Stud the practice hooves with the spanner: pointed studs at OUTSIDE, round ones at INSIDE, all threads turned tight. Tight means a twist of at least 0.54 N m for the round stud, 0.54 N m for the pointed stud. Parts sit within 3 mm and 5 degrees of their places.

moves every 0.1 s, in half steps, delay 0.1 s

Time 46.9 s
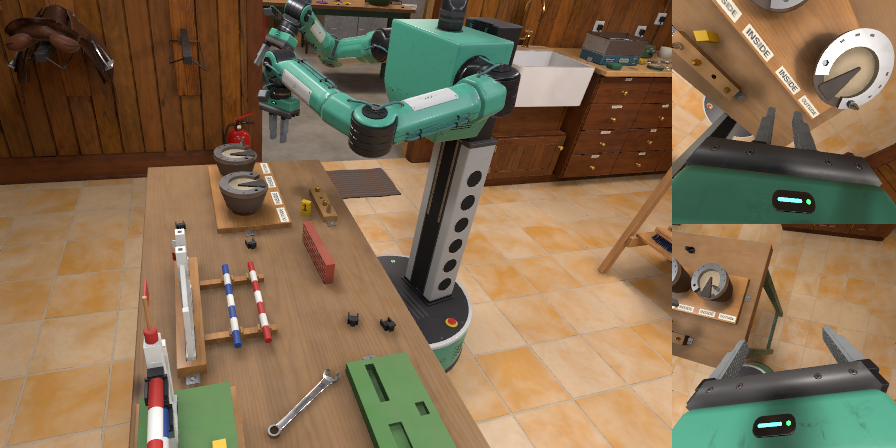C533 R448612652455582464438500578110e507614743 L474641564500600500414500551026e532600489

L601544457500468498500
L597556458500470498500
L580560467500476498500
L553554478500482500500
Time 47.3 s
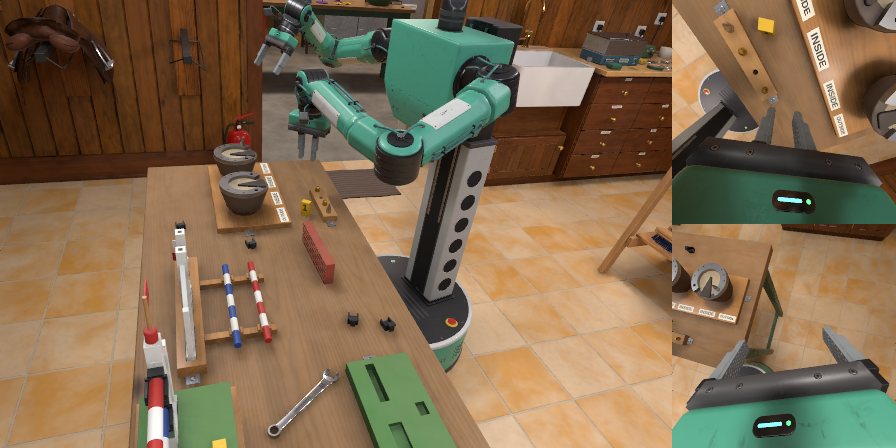C533 R448611652455582464438500578110e507614743 L495652555500600500405500530026e547609477

L530544487500490498500
L515528496
L504514498500500500500
L502504500
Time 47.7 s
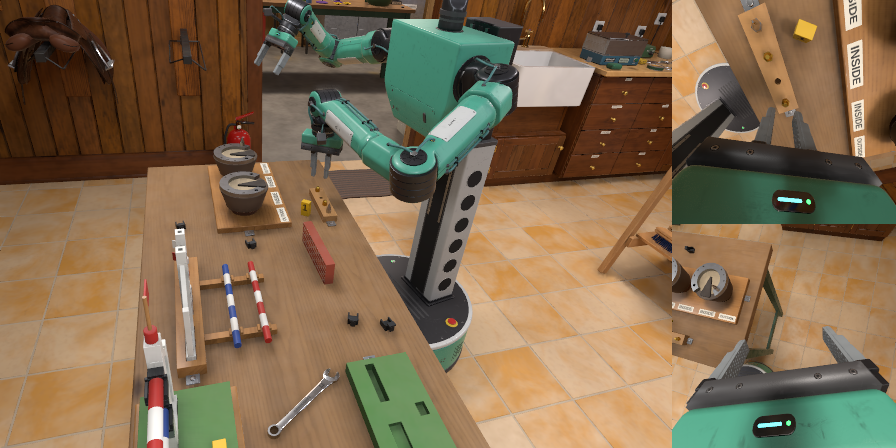C533 R447612652455582464438500578110e507614743 L501660553501600500403501524026e550613475

hold
L504500498
L502500498
hold
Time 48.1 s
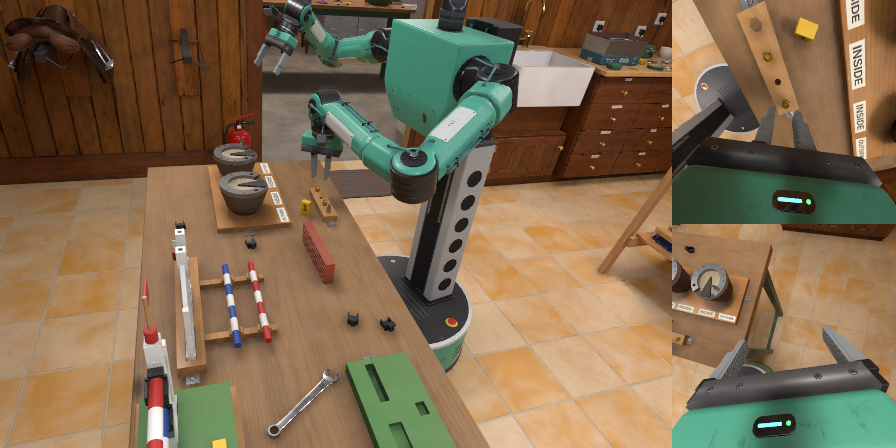C533 R448612652455582464438500578110e507614743 L501661553501600500403501524026e551613475

hold
L502500500
L502512498
L500526498
L500536498
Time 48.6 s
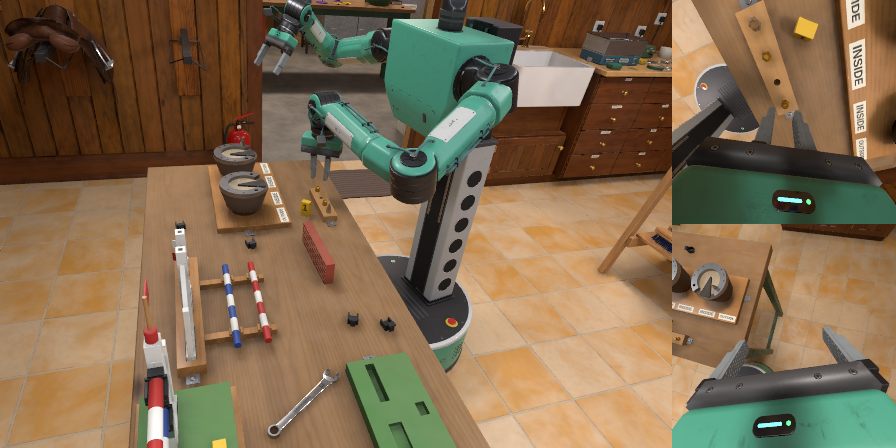C533 R448612652455582464438500578110e507614743 L500663553501600500403501524026e551615475

L502538498
L502528498
L502518500
L502508500
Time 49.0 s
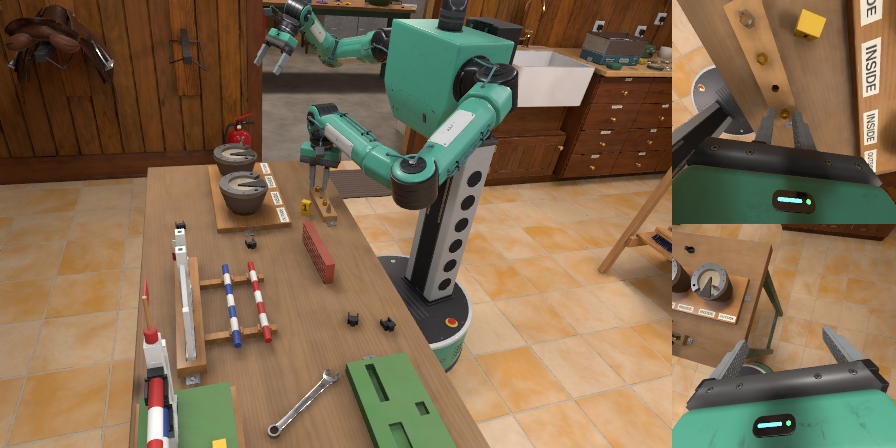C533 R447612652455582464438500578110e507614743 L500670552501600500403501524026e552618476

hold
L502498498
L502498498502500502474
hold
